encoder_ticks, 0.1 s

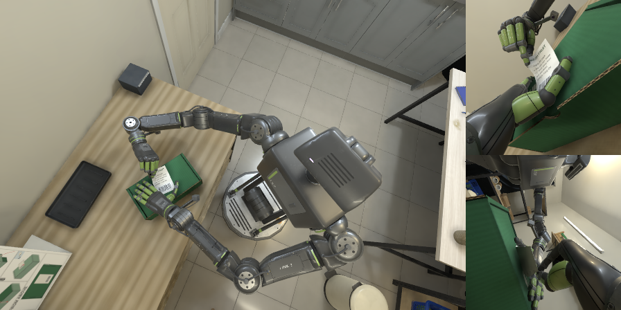R joints 34 47 -8 61 130 -102 -121, 481 -331 989, 43 72 -55, -42 69 59, 0, tips 15 38 123, 17 47 123, 6 45 63, -10 43 56, -22 42 51. L joints 71 -6 -90 65 52 -30 4, 523 -245 899, 35 -19 -91, -22 93 -28, 80, tips 113 -55 39, 25 -147 92, 1 -153 102, -18 -139 103, -40 -123 85. Torso joints 434. Base. Camera 362 -26 1885, -23 -23 -94, -86 51 9
2430,2583,1957,2737,3525,891,676,0,15,38,123,17,47,123,6,45,63,-10,43,56,-22,42,51,2858,1977,1018,2782,2640,1710,2096,80,113,-55,39,25,-147,92,1,-153,102,-18,-139,103,-40,-123,85,434,0,0,2048

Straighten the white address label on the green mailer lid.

2432,2584,1957,2733,3524,889,674,1,26,70,106,22,30,114,6,45,63,-10,43,56,-22,42,51,2861,1956,999,2754,2647,1687,2079,81,115,-48,46,27,-143,97,4,-146,110,-18,-138,105,-40,-122,85,434,0,0,2048
